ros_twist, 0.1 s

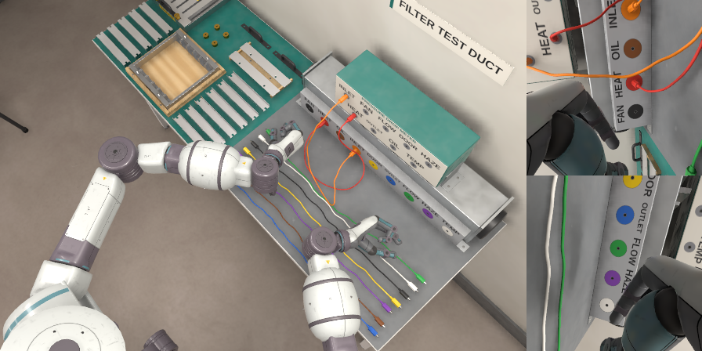R 950 -254 94, 33 -84 -43, 93 38 -2, 10, tips 21 37 153, 23 80 155, 9 54 93. L 968 266 130, 30 83 -48, -95 30 -6, 9, tips 21 -37 153, 24 -79 155, 9 -54 92. Base. Camera 546 -370 1479, 18 37 -91, 75 -65 -12

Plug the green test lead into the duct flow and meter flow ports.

right_twist: {linear: {x: 0.023, y: -0.162, z: -0.059}, angular: {x: 0.14, y: -0.13, z: -0.62}}
right_gripper: {position: 0.011}
right_thumb: {thumb_x: 0.000, thumb_y: 0.000, thumb_z: 0.000}
right_index: {index_x: 0.000, index_y: 0.000, index_z: 0.000}
right_middle: {middle_x: 0.000, middle_y: 0.000, middle_z: 0.000}
left_twist: {linear: {x: -0.002, y: 0.058, z: -0.123}, angular: {x: 0.00, y: -0.03, z: 0.57}}
left_gripper: {position: 0.010}
left_thumb: {thumb_x: 0.000, thumb_y: 0.000, thumb_z: 0.000}
left_index: {index_x: 0.000, index_y: 0.000, index_z: 0.000}
left_middle: {middle_x: 0.000, middle_y: 0.000, middle_z: 0.000}
cmd_vel: {linear: {x: 0.000, y: 0.000}, angular: {z: 0.00}}
